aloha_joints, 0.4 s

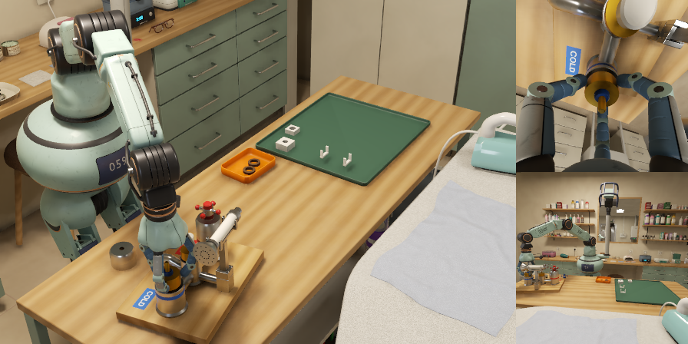R joints 29 57 57 2 62 -27, 576 -326 109, 0 0 -100, 100 -5 0, 47, tips 0 -32 147, 27 15 146, -27 17 147. Torso joints 317. Base. Camera 1333 -1034 996, -50 67 -54, 81 59 -2
[0.511, 0.989, 0.996, 0.041, 1.088, -0.480, 0.33, 0.000, -0.032, 0.147, 0.027, 0.015, 0.146, -0.027, 0.017, 0.147, 0.317, 0.000, 0.000, 0.000]

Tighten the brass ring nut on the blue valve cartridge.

[0.511, 0.989, 0.995, 0.044, 1.088, -1.245, 0.38, 0.000, -0.033, 0.147, 0.029, 0.017, 0.146, -0.028, 0.017, 0.147, 0.317, 0.000, 0.000, 0.000]
